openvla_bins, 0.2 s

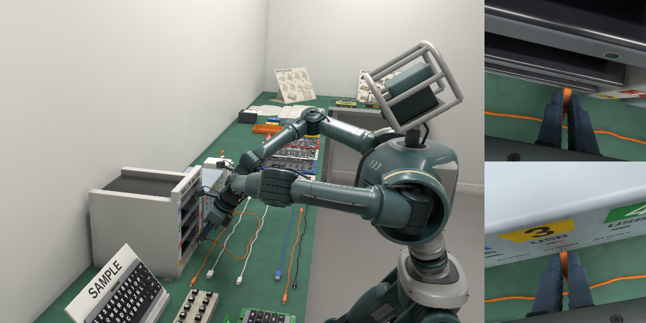R -79 164 1615, -51 78 36, 20 -30 93, 8. L -124 231 1416, -52 77 36, 20 -30 93, 8. Base. Camera 1544, 4 -95 -31

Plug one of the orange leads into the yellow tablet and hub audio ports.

126 128 128 128 128 129 0 126 128 128 128 128 128 0 128 128 128
